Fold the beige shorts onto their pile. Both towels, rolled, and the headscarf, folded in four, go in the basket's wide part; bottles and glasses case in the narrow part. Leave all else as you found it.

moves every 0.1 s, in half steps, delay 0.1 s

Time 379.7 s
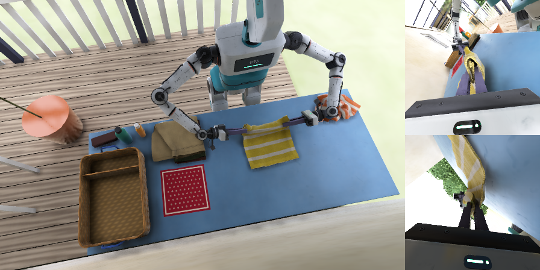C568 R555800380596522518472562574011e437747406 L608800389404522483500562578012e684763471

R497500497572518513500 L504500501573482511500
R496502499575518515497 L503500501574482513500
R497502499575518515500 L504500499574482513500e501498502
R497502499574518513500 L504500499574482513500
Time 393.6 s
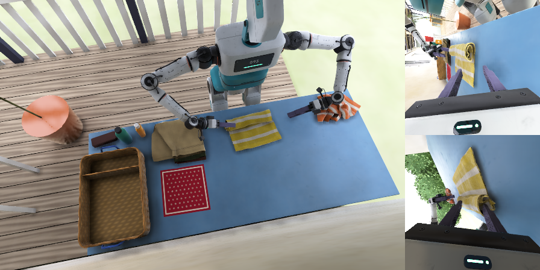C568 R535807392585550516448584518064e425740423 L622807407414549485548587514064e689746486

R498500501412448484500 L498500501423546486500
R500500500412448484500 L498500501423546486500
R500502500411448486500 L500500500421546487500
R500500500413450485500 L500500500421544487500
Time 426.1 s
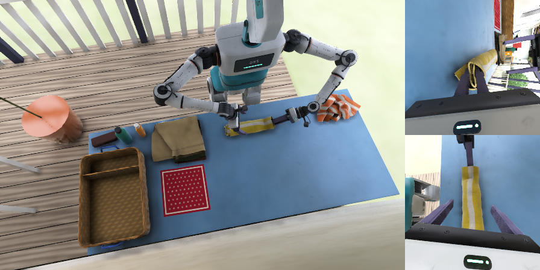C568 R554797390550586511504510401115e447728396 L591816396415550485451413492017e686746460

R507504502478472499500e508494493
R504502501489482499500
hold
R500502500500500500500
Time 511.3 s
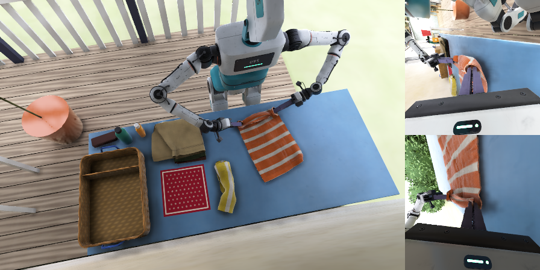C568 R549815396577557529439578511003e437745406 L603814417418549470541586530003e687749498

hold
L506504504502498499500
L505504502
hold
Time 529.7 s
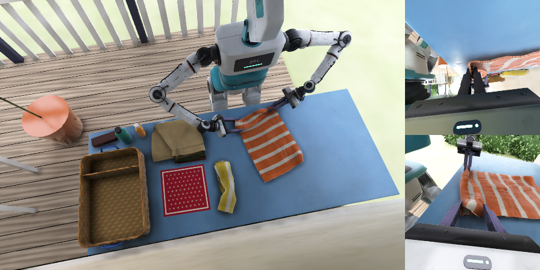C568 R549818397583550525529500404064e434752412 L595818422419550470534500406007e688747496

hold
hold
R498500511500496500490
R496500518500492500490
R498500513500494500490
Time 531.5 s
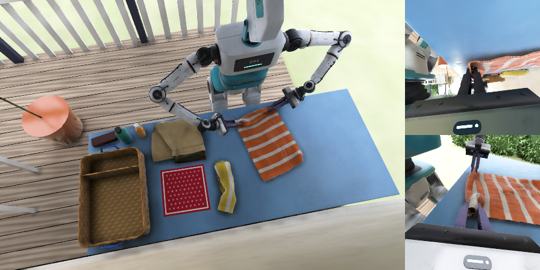C568 R548818402581550531536500407018e434752412 L595818422419550470534500406007e688747496

R500500500
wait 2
R501500502500500500491
R499500503500500500491
R499500503501500502494
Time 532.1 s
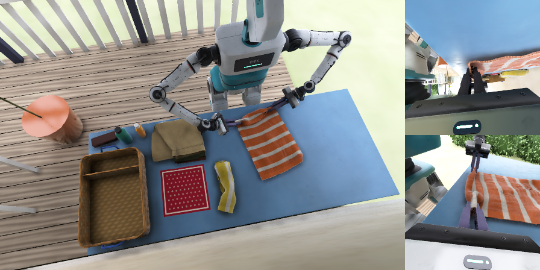C568 R548817402581550531536500407011e433752413 L595818422419550470534500406007e688747496

hold
R501502502500500500500
hold
hold
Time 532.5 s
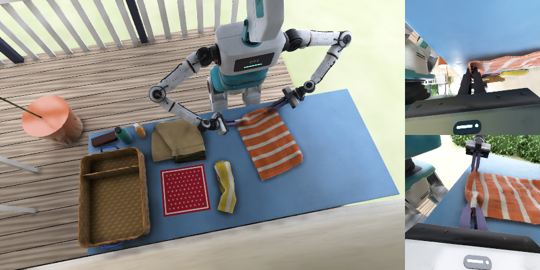C568 R548817402581550531536500407010e433752413 L595818422419550470534500406007e688747496

R503486490511504496500 L508486491505494509500
R505470484523506492500 L513470481511488520500
R506462479526506491500 L512462475513486525500
R507460478526508491500 L512462473515486525500
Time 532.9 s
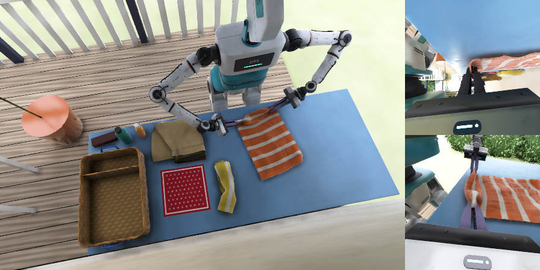C568 R549813400583544534534509406007e434753412 L597813420416544468539509408007e688746496

R511470475528510495500 L512468473519488523500
R511478471532510500500 L514476472524488521500
R511482469533510504500 L513482470526488521500
R511482471534512505500 L511482471526488521500
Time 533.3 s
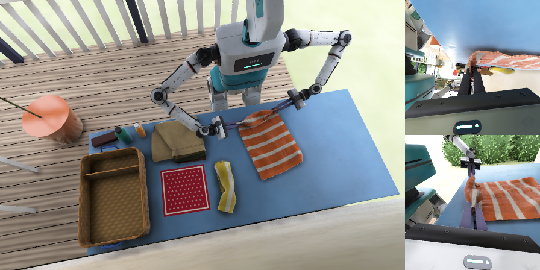C568 R551807394587534537527529408007e437754409 L600807414413534466545530416007e688748495

R511482471533512504500 L511482471526490521500
R511482471533512504500e516498480 L513482470528490520500
R512482468533512504500 L513482470528488520500
R511482471531510504500 L512484473525490519500
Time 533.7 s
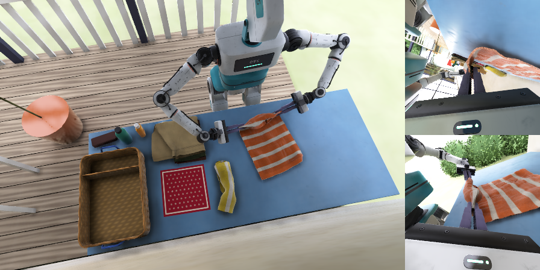C568 R553803387589527537518553417007e440754405 L603803407411528465545553428007e687752494

R505490484520506502500 L507490483515494512500
hold
R500500500 L500500500
hold
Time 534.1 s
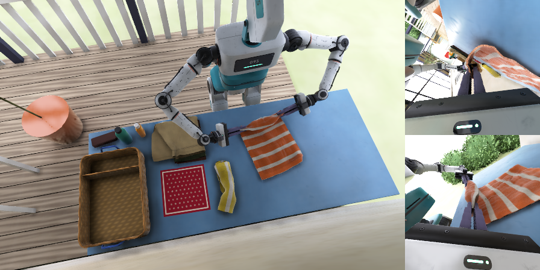C568 R554801384590524537515562423007e441755404 L604801404410524464543562435007e687753493

hold
hold
R500500500527508512500 L500500500527492512500e502492495
R500500500556514523500 L500500500556484523500
R500500500566518526500 L502500499566482526500
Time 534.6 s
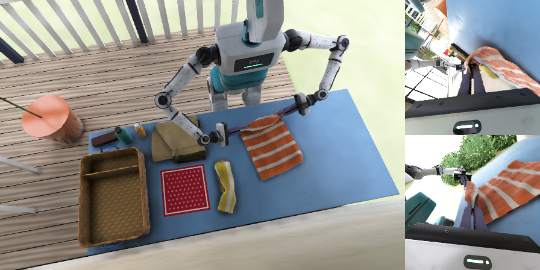C568 R555801384590524537505578437006e441754403 L604801404410524463541578452007e688752492

R500500500564518527500 L500500500564484527500
R500500500563518525500 L500500500564484527500
R500500500563518525500 L500500500566482526500
R500500500566516526500e505482490 L500500500565482524500
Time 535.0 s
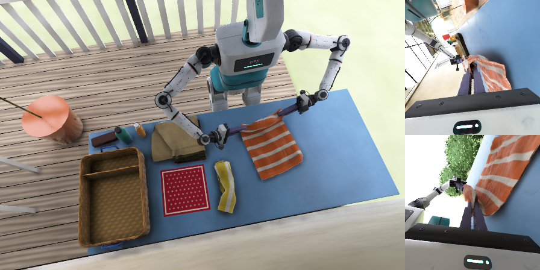C568 R555801384590524536482597482006e442751402 L604801404410524464526597501007e688751492

R500500500566516526500 L500500500563484525500
R500502500564518527500 L500500500564484527500
R500502500564518527500 L500500500564482527500
R499498498564518527500 L501500502566482526500
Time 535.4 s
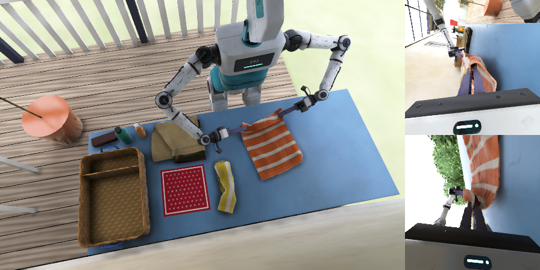C568 R555801385590524536464588532006e443748401 L604801404410524464504588548007e688750491

R499498498564518527500 L501500502566482526500
R500500500566518526500e509484489 L500500500564482527500
R498502501561516524500 L500500500561484524500
R500500500537510515500 L502500499539490514500
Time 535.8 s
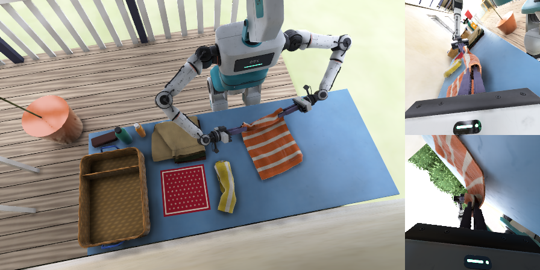C568 R555801384590524536457554572006e444745399 L604801404410524464481554582007e688749490

R500500500
hold
hold
hold
R497500499530508513500 L500500500530492513500
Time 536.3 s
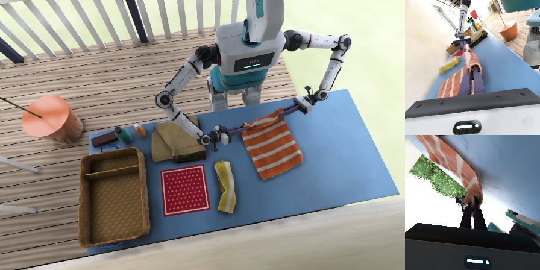C568 R555801384590524536457549576006e444744399 L604801404410524464479549585007e688749490

R497500499561516524500 L500500500562484525500
R500500500571518529500 L500500500571482529500
R500500500571518529500e511478488 L500500500571480529500
R500498500569520529500 L501500502571480529500
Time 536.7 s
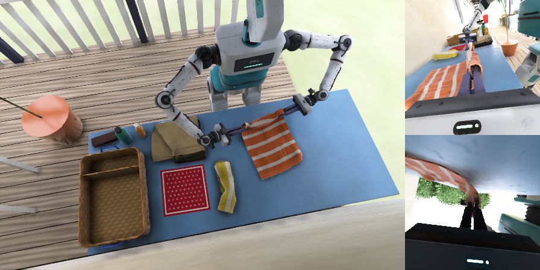C568 R555801384590524536463498593006e445741397 L604801404410524464462497592006e688749490

R500500500569520529500 L503498501570482527500
R500500500571518529500e503494497 L502500499571482529500
R499500498571518529500e500502500 L500500500571480529500
R497500499571518529500 L500500500571480529500
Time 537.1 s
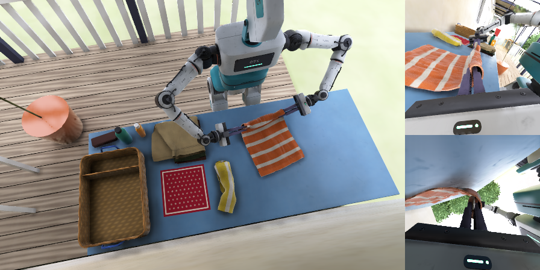C568 R555801384590524536483444581006e446739396 L604801404410524464457443570006e688749490

R498500501571520529500e500500500 L500500500571480529500
R500500500571520529500e497506503 L500500500571482529500
R500500500571518529500 L500500500571482529500
R500500500571518529500e508494493 L500500500570480527500
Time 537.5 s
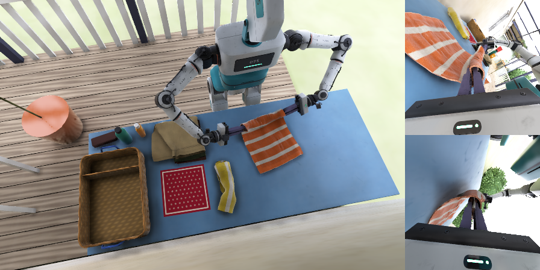C568 R554801384590524536508409541006e446739396 L604801404410524464466409523006e688749490

R500500500566518526500 L501500502566482526500e499502504
R500500500542512517500 L500500500541490515500
L500502500515496506500
R500500500
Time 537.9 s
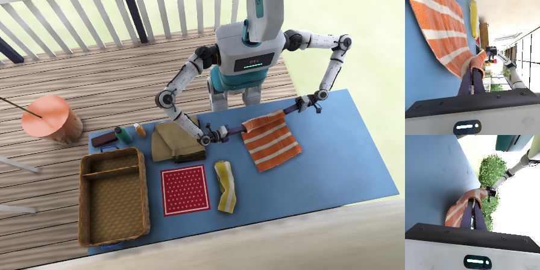C568 R555801384590525536523403509006e447737395 L604801404410524464477403491006e688749490

hold
hold
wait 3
R498512505499498504500 L498510505503500497500
R495522510497498510500 L496522512506498492500
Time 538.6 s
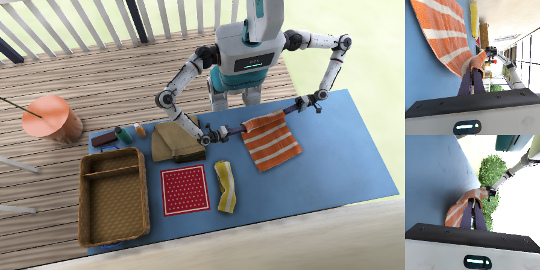C568 R554801384590525536523403510006e447737395 L604802404410525463477403491006e688749490

R496526512496500512500 L494526515504498488500
R496526512496498512500 L494526515504498488500
R496526512496498512500e495500504 L494526515504498488500
R496528512494498513500 L494528515507500489500
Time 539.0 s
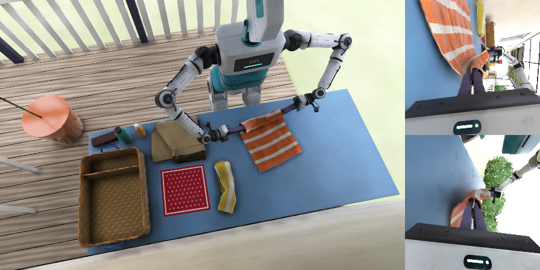C568 R554807387587534536531406513006e447736395 L603807407413533463469406487006e689747492

R494530515494498513500 L493530517506500487500
R494530513494498515500 L491530518507498485500
R494524513494498515500 L495524516506498485500
R494516508495498510500 L498516511503498490500
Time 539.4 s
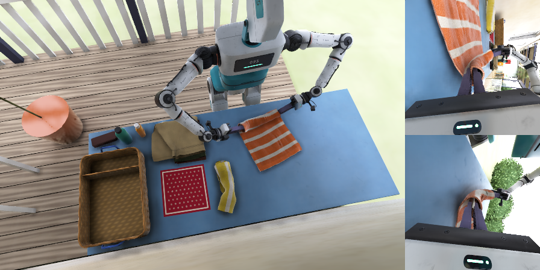C568 R552814390583544536540410517006e448734395 L601814411418544464460410482006e689746492

R496514508496498508500 L494514508504500492500e502492495
R498516507496500508500 L494514508504500492500e504486486
R498512505498500507500 L498512507502500493500e504484486
hold
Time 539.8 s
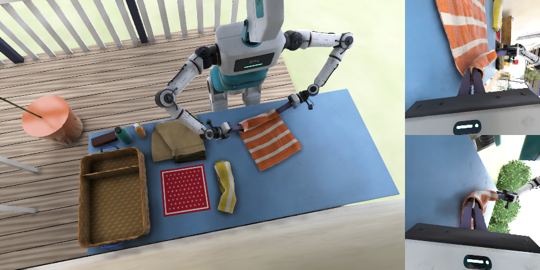C568 R552817392580550535545413520006e448733394 L600817413421549464455413480006e689744490

L501502502502500499500
hold
hold
L501500502500500500508
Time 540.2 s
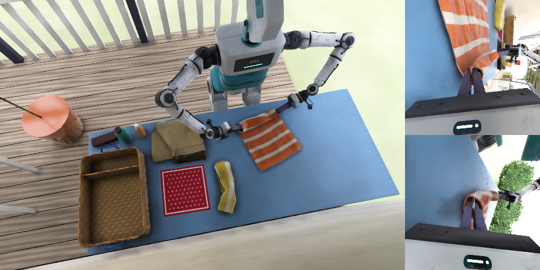C568 R551817392579550535546413520006e449733394 L600817413421550465454413479006e689744490

R500502500
hold
R500500500
hold
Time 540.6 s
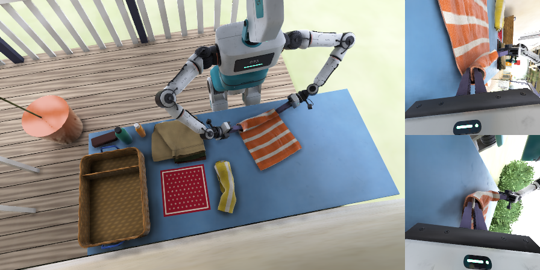C568 R551817392579550535546413520006e449733394 L600817413421550465455413479014e689744490

hold
L500502500
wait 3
L515496506
L530494513
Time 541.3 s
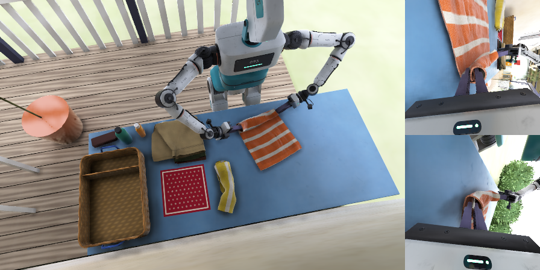C568 R551817392579550535546413520006e449733394 L601817414421550465455413479014e689743491

L535492516
L535490516
L535490516
L534490514
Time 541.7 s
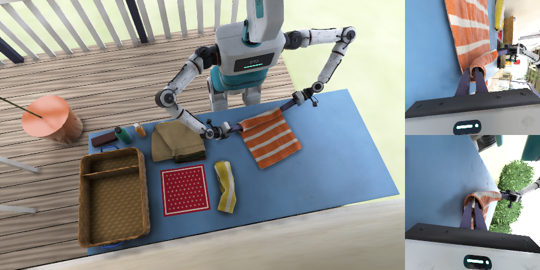C568 R551817392579550535546413520006e449733394 L609815417421550465454413479014e689738496

L527484512495504498500
L520476510487508494500
L517470507485510494500
L516472505485508494500
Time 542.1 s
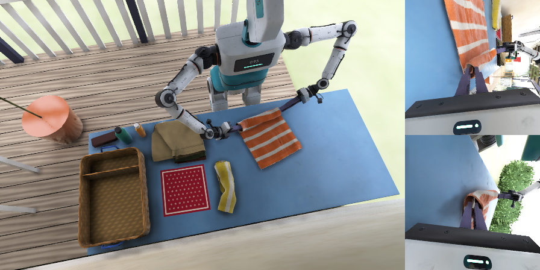C568 R551817392579550535546413520006e449733394 L614810420421550465451414488014e688733501

L510484503490506497500
hold
hold
hold
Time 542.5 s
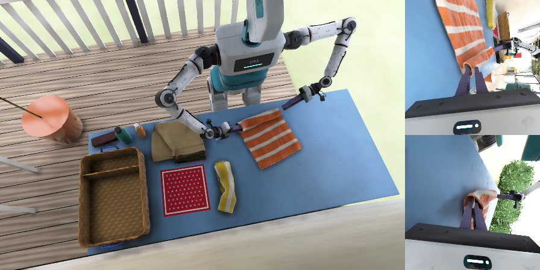C568 R551817392579550535546413520006e449733394 L616808420421550465449414493014e688732503

L501500502468520486540
L501500502435542470540
L500500500423550465540
L499500498421550466540
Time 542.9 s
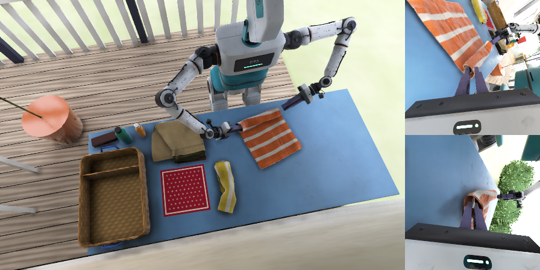C568 R551817392579550535546413520006e449733394 L616808420421550465439430538020e688732503

L500500500421550466540
L500500500420550464523
L500500500420550464500
L500500500421550466500
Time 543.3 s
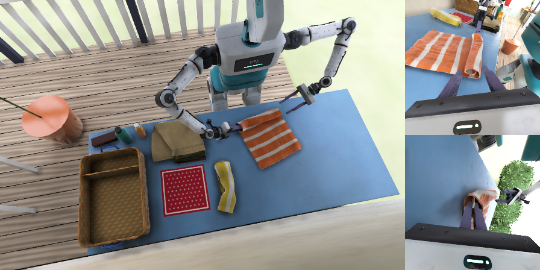C568 R551817392579550535546413520006e449733394 L616808420421550465452486587064e688732503

L500500500421550466500
L500500500421550466500
L500500500420550464500
L500500500420550464500
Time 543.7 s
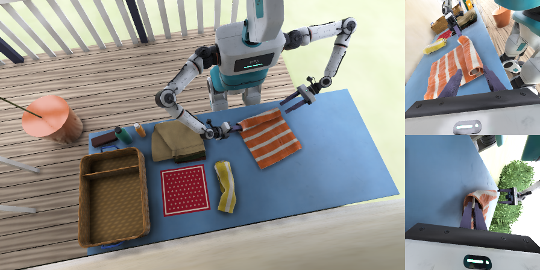C568 R551817392579550535546413520006e449733394 L616808420421550465492549587064e688732503

L500500500422550463500
L500500500423550465500
L500500500421550466500
L500500500421550466500
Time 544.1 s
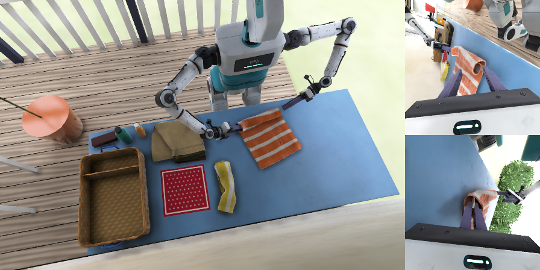C568 R551817392579550535546413520006e449733394 L616808420421550465536585539064e688732503

L500500500420550464500
L500500500420550464500
L500500500422550463500
L501500502423550465500
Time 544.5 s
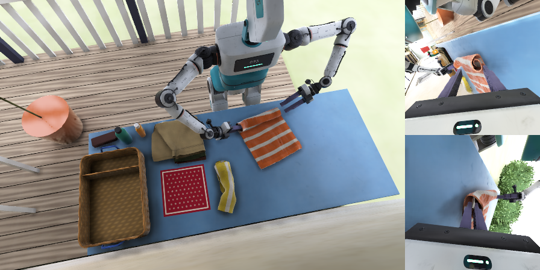C568 R551817392579550535546413520006e449733394 L615808420421550465560574470064e687733504

L500500500421550466500
L500500500420550464500
L500500500420550464500
L500500500426546468500
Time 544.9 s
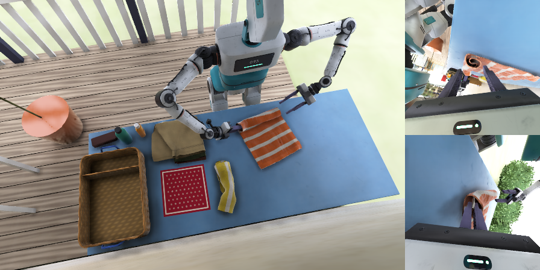C568 R551817392579550535546413520006e449733394 L615808420421550465551522417064e687733504

L500500500455528479500
L500500500485510493500
hold
hold
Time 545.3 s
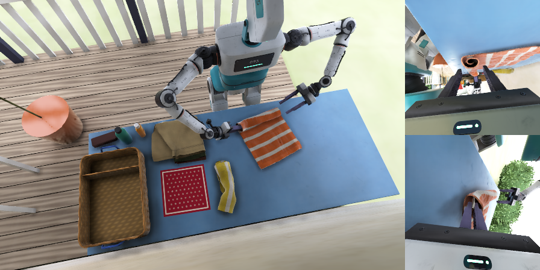C568 R551817392579550535546413520006e449733394 L615808420421550465541500409064e687733504

L488504496500502500523
L478508493500504500500
L474510492500504500500
L474510492500504500500
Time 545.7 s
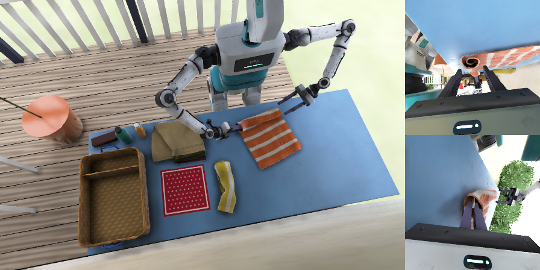C568 R551817392579550535546413520006e449733394 L612809419420550466539500408064e688735500

L476514491
L480520490
L480524492
L478524493
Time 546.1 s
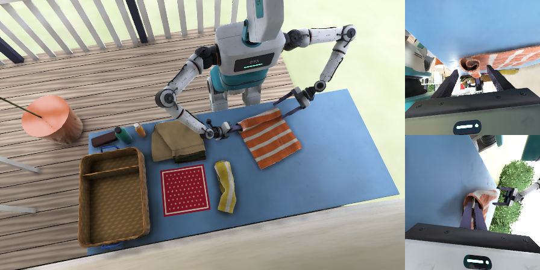C568 R551817392579550535546413520006e449733394 L607813417420550467538500407087e689738495

L480522492
L482520491
L488514496
hold
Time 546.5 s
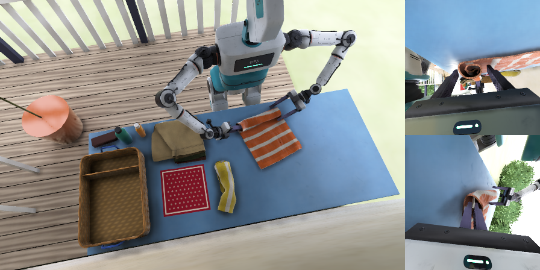C568 R551817392579550535546413520006e449733394 L603818415420550467538500407087e690742490

hold
hold
L502500499500500500466
hold
hold
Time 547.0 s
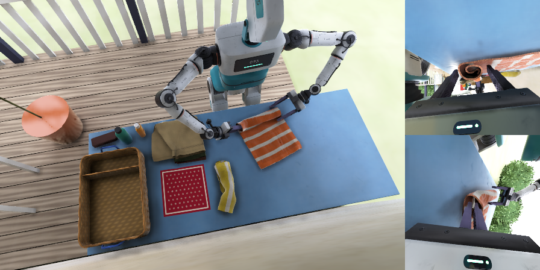C568 R551817392579550535546413520006e449733394 L603818415420550467538500407077e690742490

hold
hold
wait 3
L500498500500500500490
L500498500500500500490
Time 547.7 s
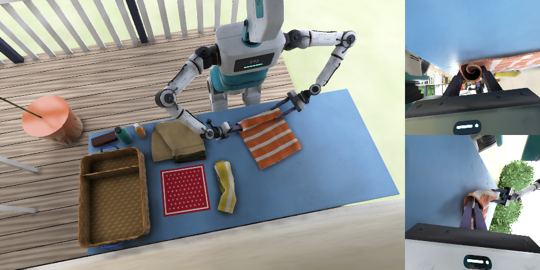C568 R551817392579550535546413520006e449733394 L603818415420550467538500407053e690741490

L500498500500500500490
L500500500500500500490
L500500500500500500490
L500500500500500500490
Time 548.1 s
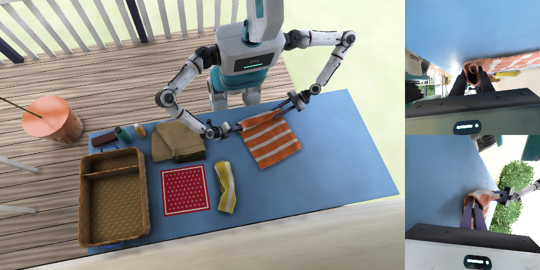C568 R551817392579550535546413520006e449733394 L603817415420550467538500407034e690741490

L500500500500500500490
L500500500500500500490
hold
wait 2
L500500500500500500490
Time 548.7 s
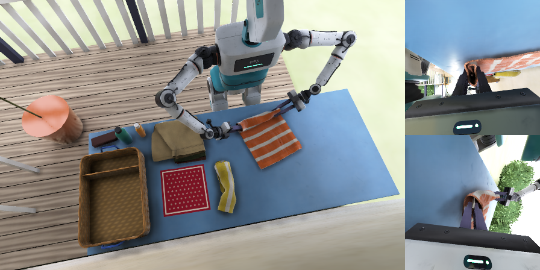C568 R551817392579550535546413520006e449733394 L603817415420550467538500407024e690741490

L500498500500500500490
L500498500500500500492
hold
hold
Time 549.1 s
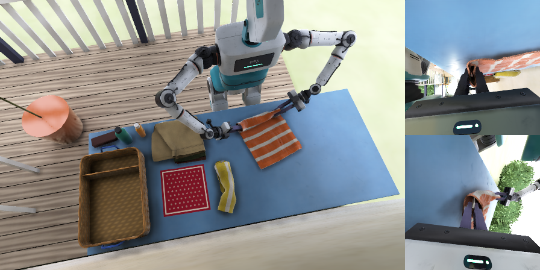C568 R551817392579550535546413520006e449733394 L603817415420550467538500407017e690741490

hold
hold
L500502500
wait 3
R500500500500500500508
hold
hold
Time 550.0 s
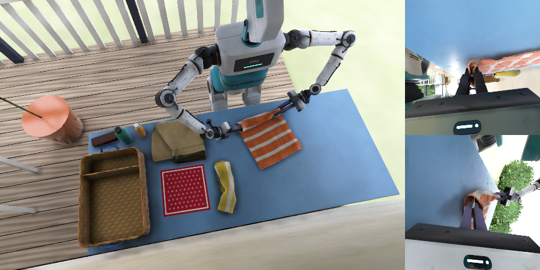C568 R551817392579550535546413520006e449733394 L603817415420550467538500407013e690741490

hold
hold
hold
R485498494
R470494487
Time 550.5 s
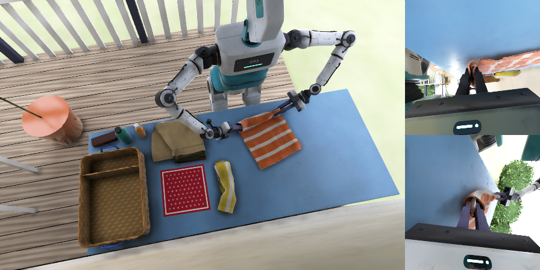C568 R551817392579550535546413520014e448733394 L603817415420550467538500407013e690741490

R465492484
R465492484e477500519
R465492484e475504521
R466490486e477500520
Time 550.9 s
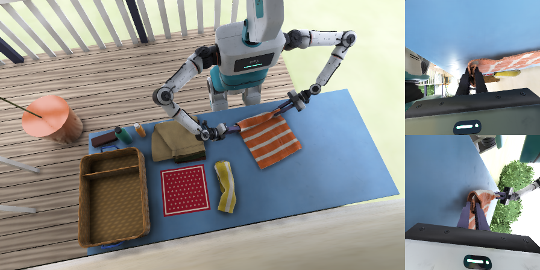C568 R543815388579550535546414520014e443732398 L603817415420550467538500407013e690741490

R475480488493496498500e477502520
R480472490487492494500e476504523
R483470493487490494500
R485472493487492494500
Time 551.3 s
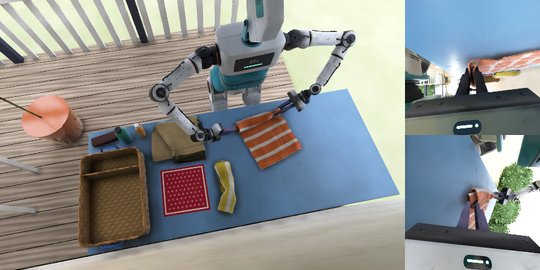C568 R538811386579550535543414527014e438732403 L603817415420550467538500407013e690741490

R490482495490494497500
hold
hold
hold
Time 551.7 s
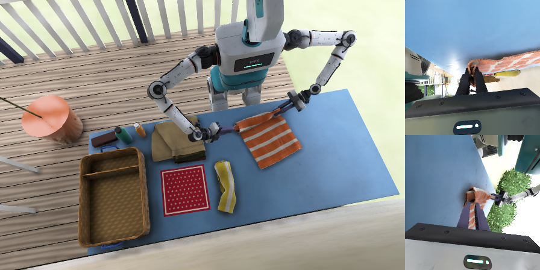C568 R536807385579551535540415533014e437732404 L603817415420550467538500407013e690741490

R502500499467480484540
R502500499433458470540e487530513 Le500500500
R500500500423450465540
R500500500423450465538
